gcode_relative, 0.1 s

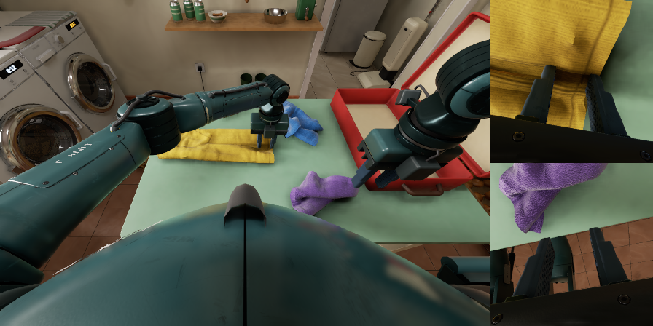R 283 -245 182, 0 1 -100, -1 -100 -1, 37. L 524 -72 16, 1 1 -100, -2 -100 -1, 32. Base. Head 0 54. Camera 101 0 495, 58 0 -81, 0 -100 0

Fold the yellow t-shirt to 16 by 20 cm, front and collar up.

G4 P0
